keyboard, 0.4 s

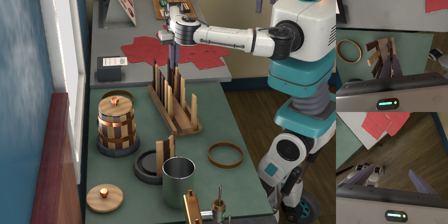R 462 809 2024, 0 100 0, 62 0 78, 128. L 29 970 1739, 0 100 0, 95 0 30, 7. Base. Camera 1130, 0 57 82, 100 0 0

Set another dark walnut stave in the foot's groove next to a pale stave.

L> d1 r26 x7
